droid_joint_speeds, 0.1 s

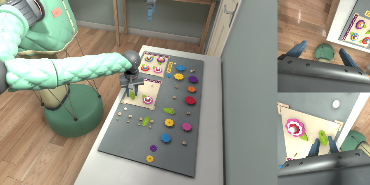R joints 107 63 -122 118 -91 72 118, 666 -353 27, 0 0 -100, -91 -42 -1, 30. L joints 94 49 -84 118 -84 96 -111, 668 177 208, 0 0 -100, 0 -100 0, 110. Torso joints 581. Camera 839 -1006 739, -14 68 -72, 98 21 0

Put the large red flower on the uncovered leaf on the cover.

[0.02, 0.01, 0.00, 0.01, 0.01, 0.01, 0.00, 0.73, 0.00, 0.00, 0.00, 0.00, 0.00, 0.00, 0.00, 0.00, 0.000]
